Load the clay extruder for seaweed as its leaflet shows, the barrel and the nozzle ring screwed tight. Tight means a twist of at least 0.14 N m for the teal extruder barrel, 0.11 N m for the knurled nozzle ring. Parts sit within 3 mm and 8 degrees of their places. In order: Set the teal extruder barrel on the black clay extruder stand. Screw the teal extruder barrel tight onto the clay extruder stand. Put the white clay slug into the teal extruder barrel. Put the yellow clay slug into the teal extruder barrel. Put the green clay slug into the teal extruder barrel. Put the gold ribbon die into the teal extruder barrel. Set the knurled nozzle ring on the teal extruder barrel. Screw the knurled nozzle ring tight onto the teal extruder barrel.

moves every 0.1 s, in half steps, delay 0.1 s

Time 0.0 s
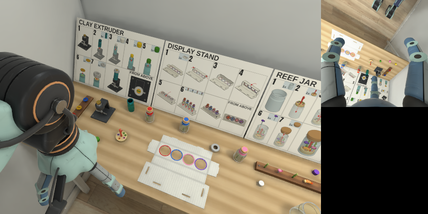C551 R466601287501600500408500540142t500418647i571541647m429541647e431540208

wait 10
B504499500
B514497500
B527495500
B540493500
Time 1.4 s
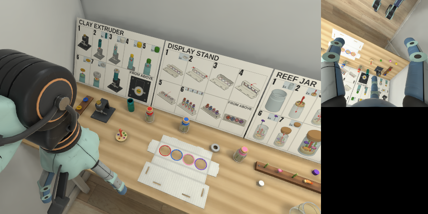C551 R469601291501600501408500540142t500418647i571541647m429541647e434540212

B550491499
B558489499
B561489500
B560489500
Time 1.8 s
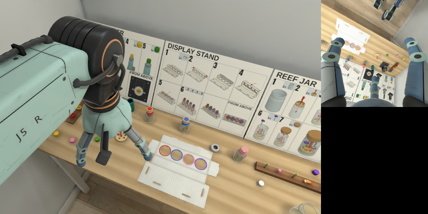C551 R483601312501600500408500540142t500418647i571541647m429541647e448540233

B556490499
B549491499
B540493500
B528495500
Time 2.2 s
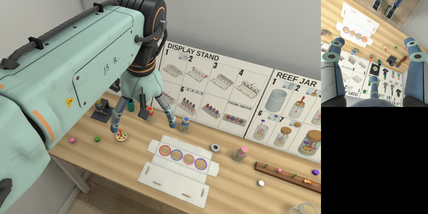C551 R496602332500600500408500540142t500418647i571541647m429541647e461540251

B515497500
hold
hold
hold
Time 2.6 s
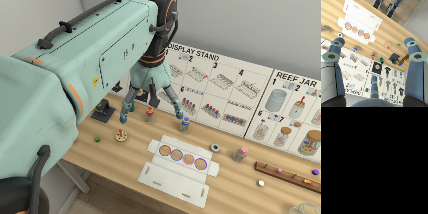C551 R498601334501600500408500540142t500418647i571541647m429541647e463540255

hold
hold
hold
hold
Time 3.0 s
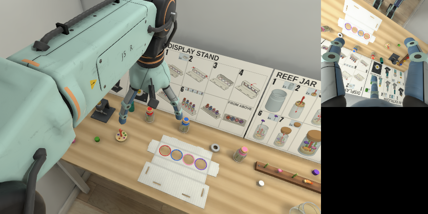C551 R498601334501600500408500540142t500418647i571541647m429541647e463540254

R492514519500496500500t500512500i490494500m510494500
R484532543500492500500
R475552566500482500500t500510499i491495499m509495499
R469564581500472500500t500507499i491495499m509495499
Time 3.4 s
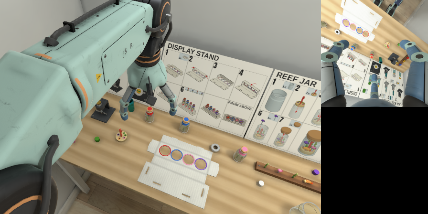C551 R494608342501600500406501533124t500430647i560535647m440535647e466541261

R466572589500470500500t500506500i490495500m510495500
R462576594502470500500t500505500i489494500m510494500
R461578596502470502500t500506500i489494500m511494500
R463576598502470502500t500507500i490494500m510494500
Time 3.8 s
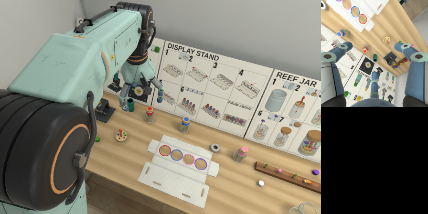C551 R487624362501600499401501511100t500438647i548528647m452528647e469546279

R463576598502470502500t500508500i490494499m510494500
R462578594502468500500t500509500i490494495m510494495
R464584590502468500500t500509500i490494492m510494492
R469590583502468502500t500509500i488493488m512493487
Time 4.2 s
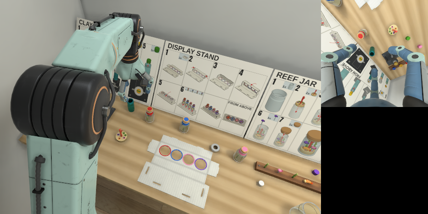C551 R479641383501600499401500488072t500449647i535520642m465520642e469557300

R477592566502474502500t500511496i490494491m510494491
R484586545502480500500t500512492i497498494m504498494
R491564521t500512489i498499498m503498498
R497542506t500512490i498499499
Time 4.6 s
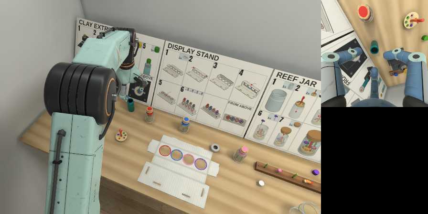C551 R475659393500600499404500473049t500464639i526515633m474515633e469567312

R500520500t500511497i492495497m508496497
R502508500t500497503i498499500m501499500
Rt500497500
R500500500t500499496
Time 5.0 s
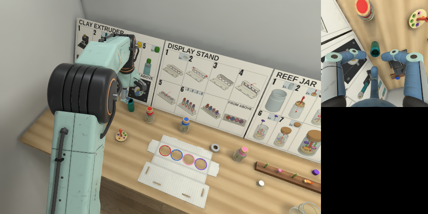C551 R475661394500600500404500473039t500469637i522513632m478513632e469568313

Rt500504496
Rt500502499m501500500
R500502500t500504499i492495496m509495496
R500518498500498502500t500502500i499499500m501500500
R499538494t500505498i496498498m504498498
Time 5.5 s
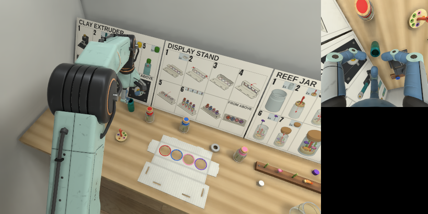C551 R475663393500600500404500472032t500473633i520511631m481511631e469568313

R501548496t500501500i503502502m496502502
R500550498t500504500i497498501m503498501
R500540500t500504501
R500524500t500505501
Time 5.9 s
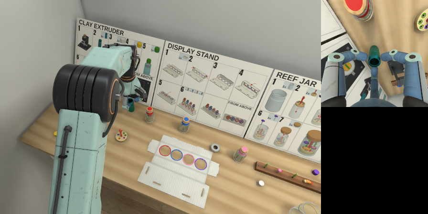C551 R475673393500600500404499472028t500477632i519511632m481511632e469571316

R500510500t500504500i496498500m504498500
R500502500502502500500t500501500i500500501m500500501
Rt500502497i495497497m505497497
Rt500506495i490494493m510494493
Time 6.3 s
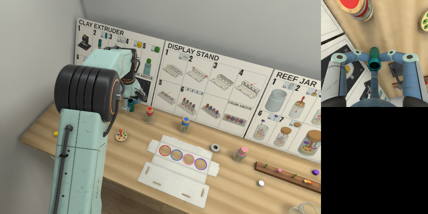C551 R475674393500600501404500473025t500479633i518510633m483510633e469571316

Rt500510494i486492490m514492490
R500500500t500509495
hold
Ri488493492
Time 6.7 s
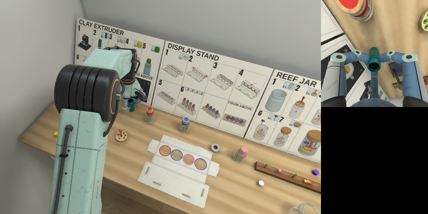C551 R475674393500600501404500473022t500480632i516509631m483509631e469571316

R500496500
R500478500500496500500
R496454499500490500500
R485430496500470500500
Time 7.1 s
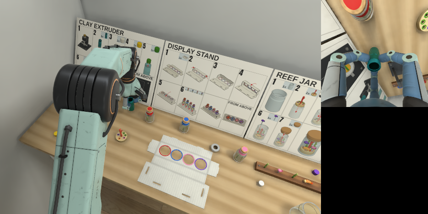C551 R474671393500600501404500471022t500480632i516509631m483509631e469571315

R475414493500448500500
R462400491500432500500
R454396488500426500500
R443400483498426500500
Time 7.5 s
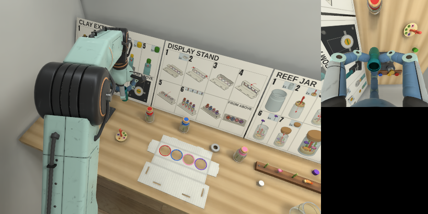C551 R467649391500600501429500430022t500480632i516509631m483509631e466562307

R433406483498428500500
R427436482500432500500
R425464480500434500500
R433498481498446500500
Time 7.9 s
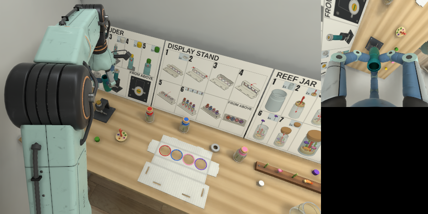C551 R451634386500600501474501403022t500480632i516509631m483509631e461557301

R446526485498460502500
R471534492500478502500
R492528497
R500516500
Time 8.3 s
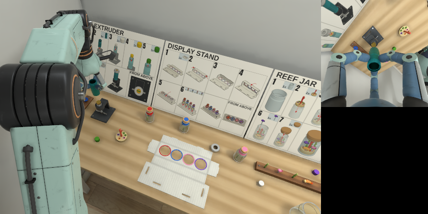C551 R444640384500600500493500400022t500480632i516509631m483509631e458557301

hold
R500502500
hold
hold
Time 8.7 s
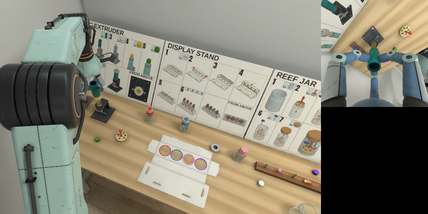C551 R444641385500600500493500400022t500480632i516509631m483509631e458557301

hold
R500522502500498500500
R498546502500496500500
R498552502500496500500
R498544500
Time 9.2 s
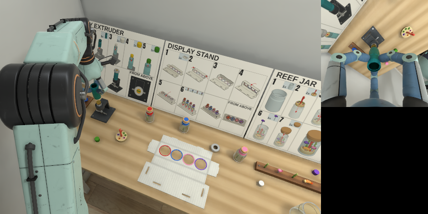C551 R444647385500600500495500400022t500480632i516509631m483509631e458559304

R500532498
R500520500500500500500
R500516500
R500514500
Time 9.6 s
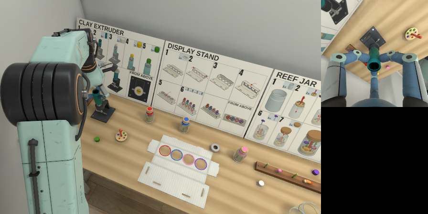C551 R443653385500600500495500400022t500480632i516509631m483509631e458560305

R500510500i488492491m514494491
R502506500
hold
R502502500
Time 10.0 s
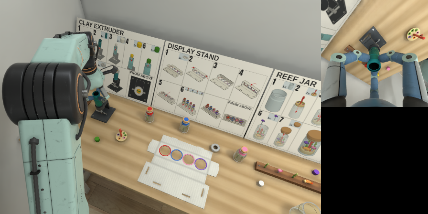C551 R443655385500600500495500400022t500480632i516509631m483509631e458561306

hold
hold
R502502500500546500500
R502502500500592498500
R502502500498608498500
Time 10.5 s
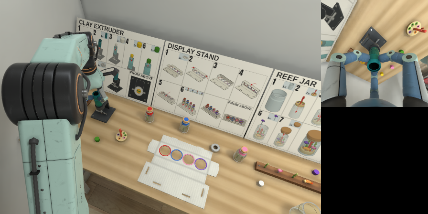C551 R443655385500600500463500407022t500480632i516509631m483509631e458561306

R502502500498610500500
R502502500500612500500
R502502500500612498500
R502502500500612498500
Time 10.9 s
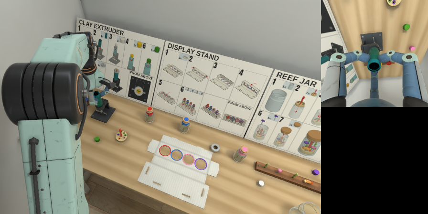C551 R443655385500600500407500464022t500480631i516509631m483509631e458561306

R502502500500612500500
R502502500500610500500
R502502500498610500500t500508496
R502502500498610500500
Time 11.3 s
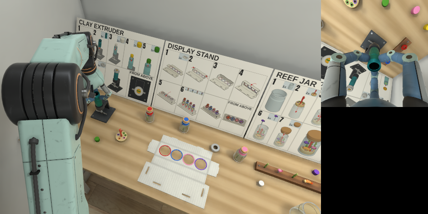C551 R443655385500600500411500545022t500480632i516509631m483509631e458561306

R502502500500610500500
R502502500500610500500
R502502500498612500500
R502502500498612500500
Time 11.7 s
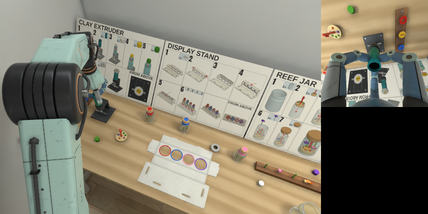C551 R443655385500600500473500596023t500480632i517509631m484509631e458561306

R502502500500610498500
R502502500500610498500
R502502500500610500500
R502502500500608500500
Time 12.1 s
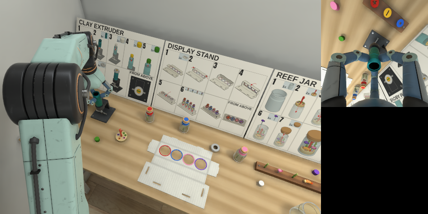C551 R443655385500600500553500585023t500480632i517509631m484509631e458561306

R502502500500610500500
R502502500500610500500
R502502500500610500500
R502502500498610498500
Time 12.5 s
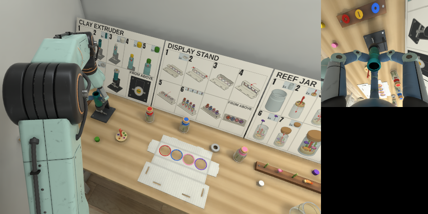C551 R443655385500600500598500518023t500480632i517508631m484509631e458561306

R502502500498610498500
R502502500500610500500
R502502500500608500500
R502502500500608498500
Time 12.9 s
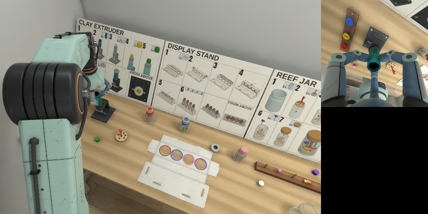C551 R443656385500600500580500440022t500479632i517508631m484509631e458561306

R502502500500602498500t500506497i491495494m510495493
R502502500500566500500t500502499i497498498m504498498
R502502502500516500500t500499500i501500500m499500500
R502502502500458500500t500497500i503502500m497502500
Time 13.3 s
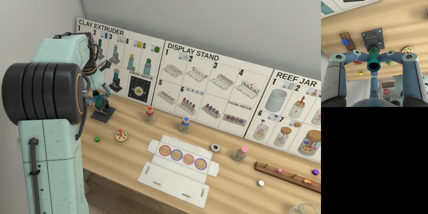C551 R443656385500600500542500409023t500479632i517508631m483509631e458561306

R502502502500412500500t500497500
R500500500500394500500
R500498500500390500500
R500500500500390502500i501501500m499501500
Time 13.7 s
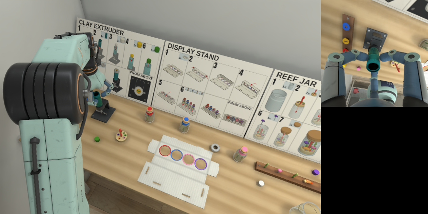C551 R444656385500600500592500461030t500476632i519510631m481511631e458561306

R500500500500390502500i501501501m499501501
R500500500500390500500i501501501m499501501
R498500500500388500500i501501501m499501501
R498500500500392502500t500500501
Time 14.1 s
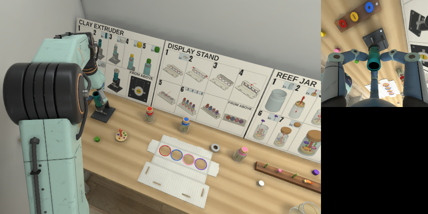C551 R443656385500600500590500543032t500475632i520511632m480512632e458561306

R500500500500392502500
R502500500500392500500
R500500502500390500500
R498500502500390500500
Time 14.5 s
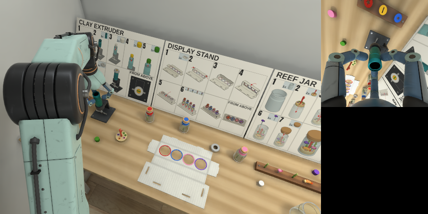C551 R444656385500600500530500595032t500475633i521512632m479512632e458561306

R500500500500390502500
R500500498500390502500
R500500500500392500500
R500500500500390500500
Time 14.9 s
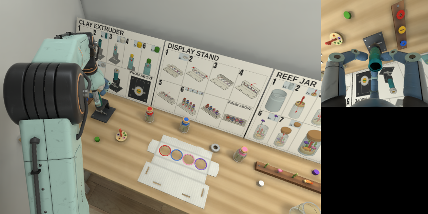C551 R443656385500600500450500587032t500475633i521512632m479512632e458561306

R500500500500388500500
R500500500500388502500
R500500500500390502500
R500500500500392500500
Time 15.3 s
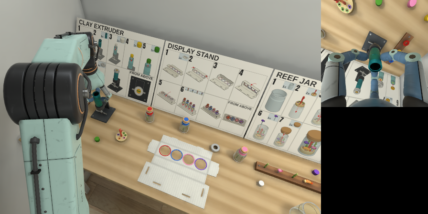C551 R443656385500600500402500521032t500475633i521512632m479512632e458561306

R500500500502392500500
R500500500502392502500
R500500500500392500500
R500500500500390500500
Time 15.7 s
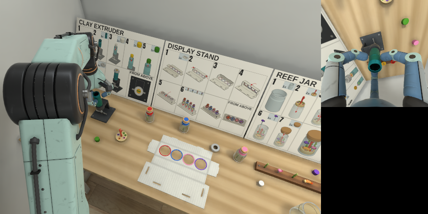C551 R444656385500600500418500442032t500475633i521512632m479512632e458561306

R498500500500390500500t500506499i496498500m504498500
R500500500500392500500t500506499
R500500500500398502500t500505500i496498500m504498500
R500500500500436502500t500498500i496498500m500500499
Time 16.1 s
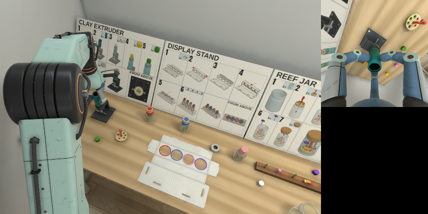C551 R443656385500600500485500401025t500480632i518510632m481511633e458561306

R500500500500478500500t500502498i496497497m506497496
Rt500506496i491494494m511494493
Rt500507496
R500500500500508500500
